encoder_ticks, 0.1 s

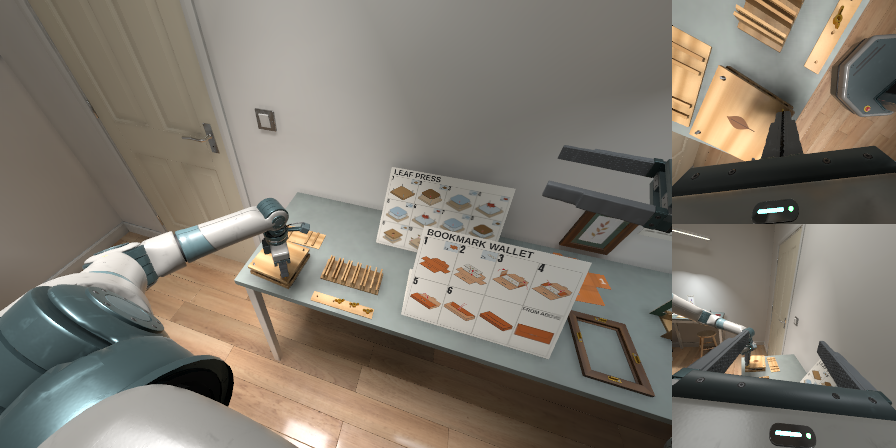R joints 47 16 -7 97 -83 82 -38, 659 -60 574, 11 99 -10, 99 -11 0, 128. L joints 17 55 -29 96 56 -86 161, 496 486 75, 0 0 -100, -65 -76 0, 2. Torso joints 905. Base. Camera 125 46 833, 60 39 -70, 54 -84 0
2580,2233,1973,3147,1106,2987,1619,128,2239,2674,1714,3138,2684,1074,3880,2,905,0,0,2048

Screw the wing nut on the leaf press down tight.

2580,2233,1973,3148,1106,2987,1619,128,2240,2675,1711,3137,2686,1074,3869,0,905,0,0,2048
